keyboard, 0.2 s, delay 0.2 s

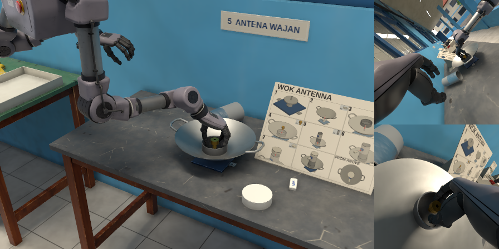R 84 778 1272, -1 100 -1, 98 1 20, 36, tips 15 21 124, 23 72 125, 5 72 125, -13 72 122, -33 73 110. L -279 573 1609, 54 84 -5, -73 50 46, 49, tips 15 -15 124, 23 -79 125, 5 -79 125, -14 -79 122, -35 -80 109. Base. Camera 1642, -1 49 87, 100 2 0

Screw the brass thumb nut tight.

R> q23 x1
